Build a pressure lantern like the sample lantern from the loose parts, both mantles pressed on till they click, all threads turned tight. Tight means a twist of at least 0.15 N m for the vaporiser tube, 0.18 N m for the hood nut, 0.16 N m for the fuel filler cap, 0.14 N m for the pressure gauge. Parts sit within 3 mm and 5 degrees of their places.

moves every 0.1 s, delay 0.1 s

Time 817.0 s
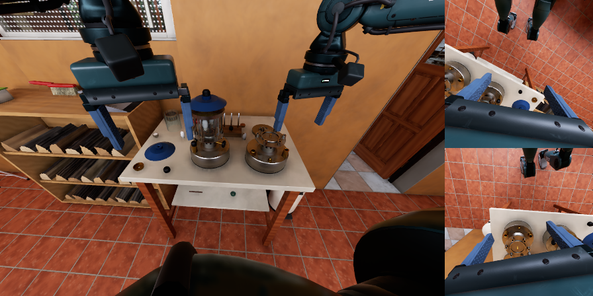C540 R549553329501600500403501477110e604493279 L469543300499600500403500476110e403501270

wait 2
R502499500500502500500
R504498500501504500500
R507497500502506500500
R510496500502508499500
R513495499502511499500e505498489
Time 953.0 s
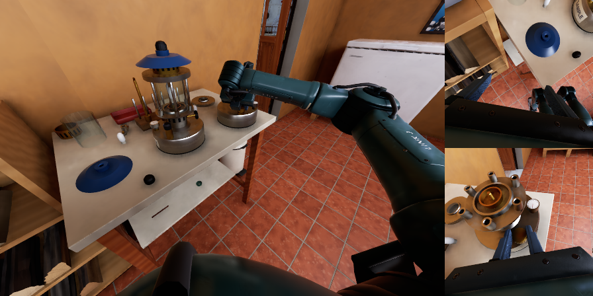C540 R520567389534569564588499453029e568537321 L391554275501591542600500497110e369548196

R500501498499523500500
R499501499499508500500
R499501499
hold
R499501499499500501510
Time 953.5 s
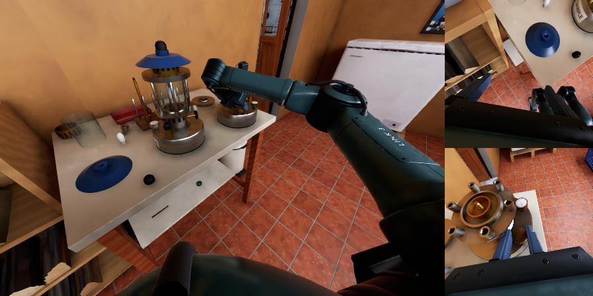C540 R520566389547569555577499436029e559537322 L391554275501591542600500497110e369548196

hold
hold
hold
R500501500500497500500
R500500502500484500500
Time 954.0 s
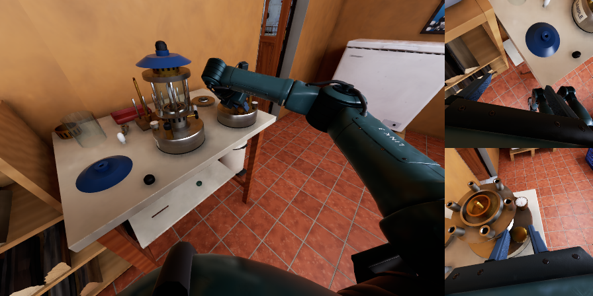C540 R520567388545570556578500437039e560537321 L391554275501591542600500497110e369548196

R500500502501469500500
R499500501501462500500
R497500501500461500500e550501486
R496499501500461500500
R497499500501461500500
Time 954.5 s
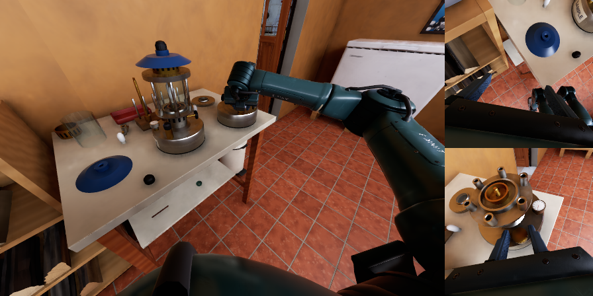C540 R519567389503569572600499497039e584538316 L391554275501591543600500497110e369548196

R498500500500461501500
R498500499500461501500
R498500499500461501500
R498500499501462500500
R498500499501463500500
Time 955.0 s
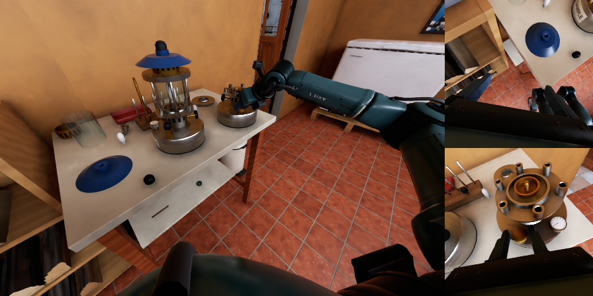C540 R517567388455570556577499563039e598542309 L391554275501590543600500497110e369548196

R498500498501464500500
R499500498501474501500
hold
hold
hold
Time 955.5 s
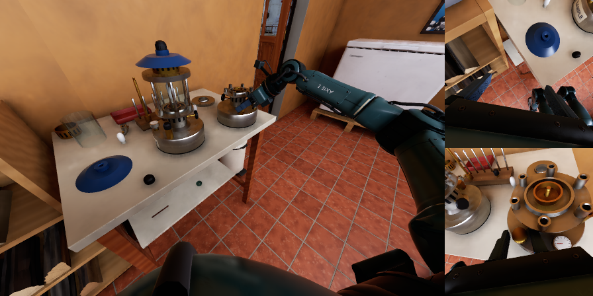C540 R517567388437569537550499587039e597545309 L391554275501590543600500497110e369548196

R500500500500500500479
hold
hold
hold
R499500499500501500500
R500500501499512499500
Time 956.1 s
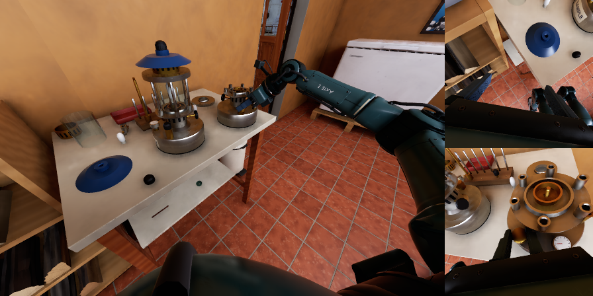C540 R517567388438569537550499587029e597545309 L391554275501591542600500497110e369548196

R501500501499527499500
R501500502499535500500
R501500502499536500500
R501500501499537500500
R502500501500539501500
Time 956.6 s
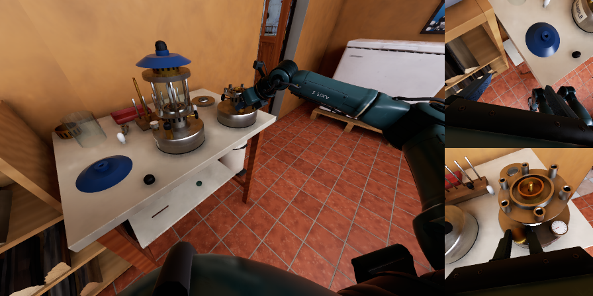C540 R518567389466570563587499549029e595540310 L391554275501591542600500497110e369548196

R502500501500539501500
R502501501499539501500e464492517
R502501500499539501500
R502501500499539500500
R502501499499539500500
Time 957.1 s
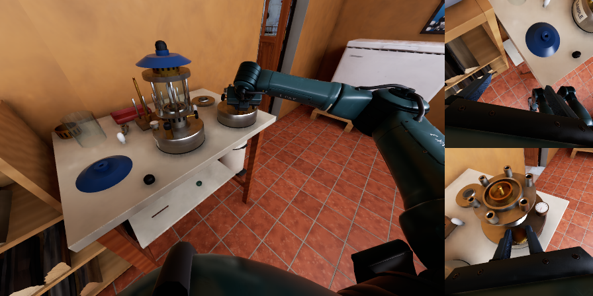C540 R519567389516569571598499479029e576536319 L391554275501591542600500497110e369548196

R502501499499539501500
R501501498499529500500
R500501499500514500500
hold
hold
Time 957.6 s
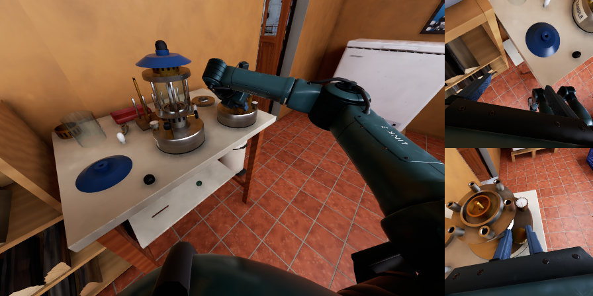C540 R520566389547569555577500436029e560536321 L391554275501591542600500497110e369548196

R499501499499500500510
hold
hold
R501500500
hold
R500500501500490501500
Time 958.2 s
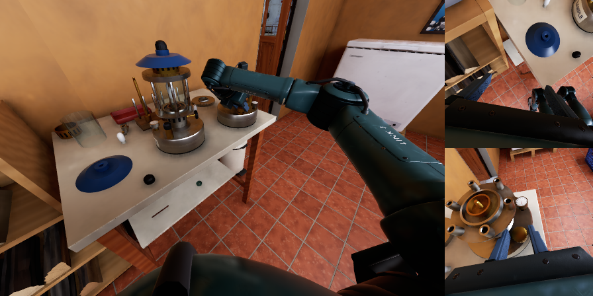C540 R520567389547569555577499436039e560536321 L391554275501591542600500497110e369548196

R499500502500474501500
R499500502501464500500
R498500501501461500500
R496500501500461500500e547503485
R497500500500461501500e543502483
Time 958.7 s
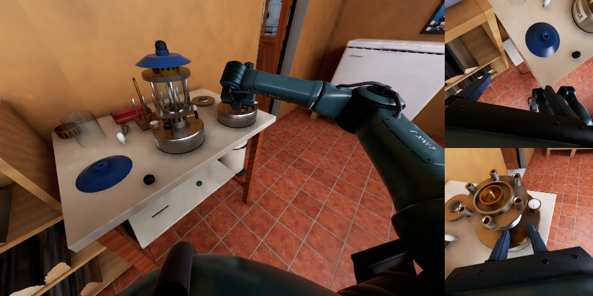C540 R519567389512569571599499484039e582537317 L391554275501591543600500497110e369548196

R497499500501461501500
R498499499501461500500
R498500499500461500500
R498501499500462500500
R498500499500463501500
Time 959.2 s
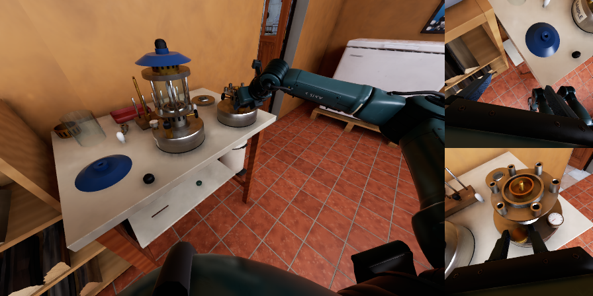C540 R518567388463570561585499553039e598540309 L391553275501590543600500497110e369548196

R498500498501462501500
R499500498501469501500
R499500498501483500500
hold
hold
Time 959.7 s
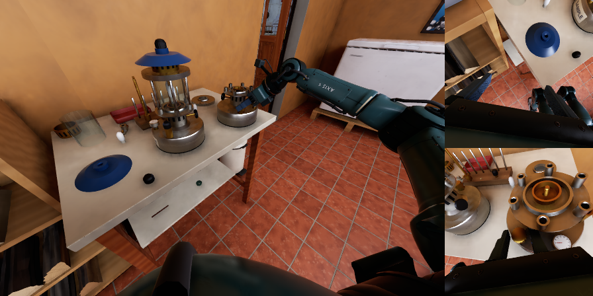C540 R517566388437569536549499587039e597543309 L391553275501591542600500497110e369548196

hold
R500501500500500500479
hold
R500500500
hold
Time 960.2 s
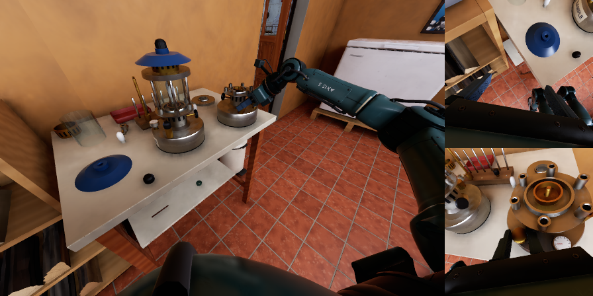C540 R517567388437569536549499587029e597543309 L391553275501591542600500497110e369548196

hold
hold
R500500500499507500500
R500500501499522500500
R501500502499533500500
R501500502499536500500
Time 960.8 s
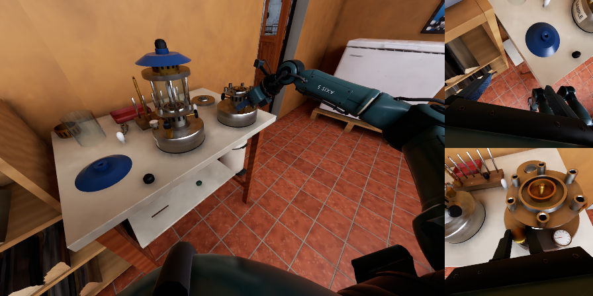C540 R517567388450569552572499570029e598540308 L391553275501591543600500497110e369548196

R501500502499537500500
R501500502499538500500
R502500501499539500500
R502500501500539500500
R502500501500539501500
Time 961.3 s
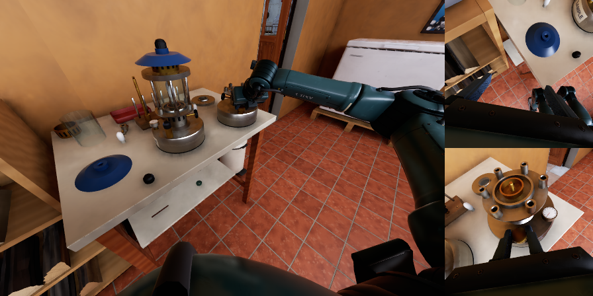C540 R519566389496569572600499506029e587536314 L391553275501591542600500497110e369548196

R502500500499539501500e456493516
R502501500499539500500
R502501499499539500500
R502501499500534500500
R501501499500520500500
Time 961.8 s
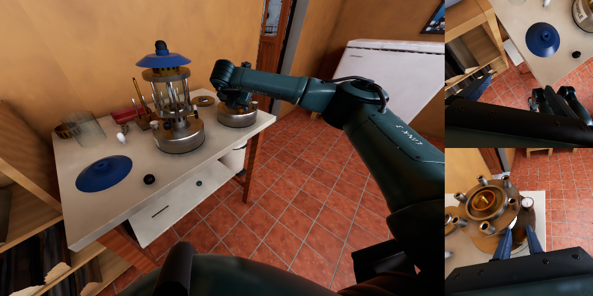C540 R520567389543569558580500440029e562534321 L391554275501591542600500497110e369548196

hold
hold
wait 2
R500501500499500500510
hold
R500500500
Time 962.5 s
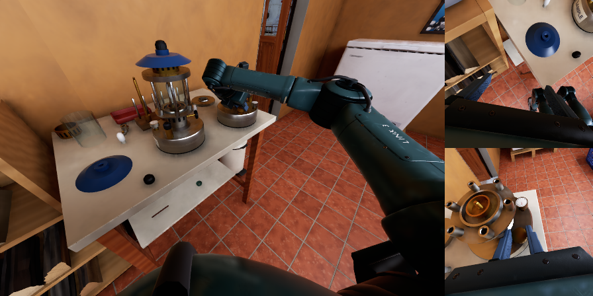C540 R520567389546569555577499436038e560534321 L391554275501591542600500497110e369548196

hold
R500499500500496500500
R499500502501481500500
R498500502501467500500
R498500501500461500500
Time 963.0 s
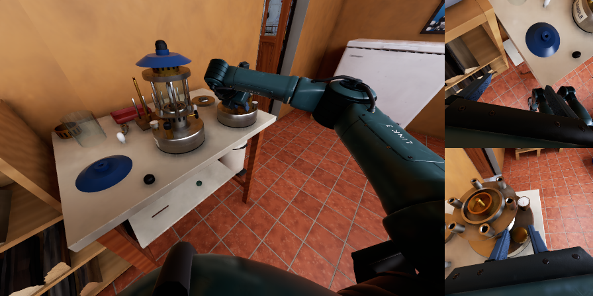C540 R520567389536569563587499451039e570535320 L391554275501591543600500497110e369548196

R497499501500461501500
R497500500500461501500e547504483
R497500500501461500500
R497499499501461500500
R497500499500461501500
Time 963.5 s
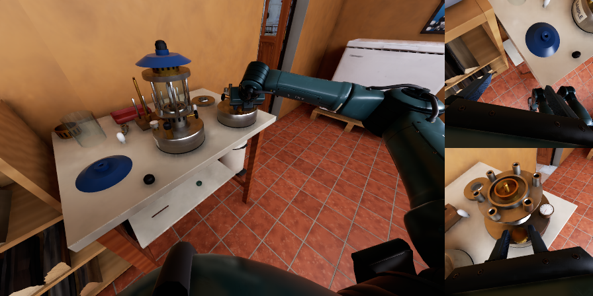C540 R518567389486569571598499521039e592537312 L391554275501590543600500497110e369548196

R499500499500461501500
R499500499501462500500
R498500498501463500500
R498500498500465500500
R499500498501477501500
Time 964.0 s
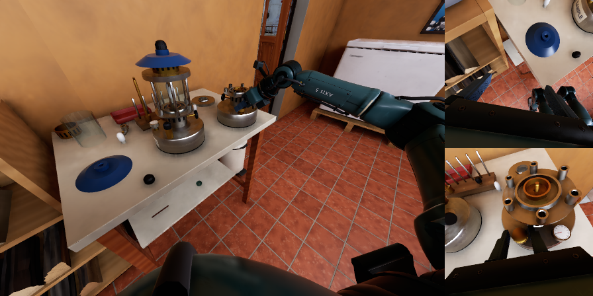C540 R517567388444570544562499579039e597542309 L391554275501590543600500497110e369548196

R499500499501491501500
hold
hold
R500500500500500500479
hold
